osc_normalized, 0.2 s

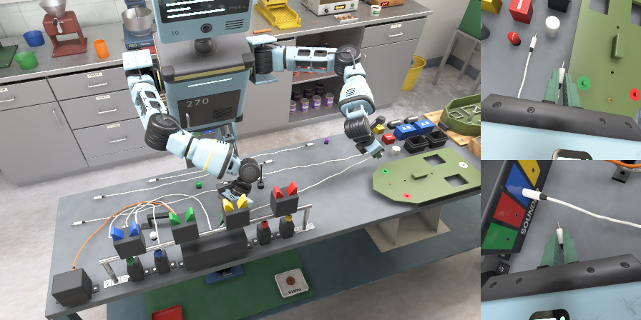R 605 -80 17, 30 -54 -79, -87 -49 0, 10. L 509 564 70, -1 62 -79, 100 2 1, 9. Base. Camera 1267 -195 952, -70 19 -69, 29 96 -3

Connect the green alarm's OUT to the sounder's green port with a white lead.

[0.001, 0.004, 0.204, 0.000, 0.000, 0.000, 1.00, -0.001, -0.006, 0.138, 0.001, 0.002, -0.047, 1.00, 0.000, 0.000, 0.000]
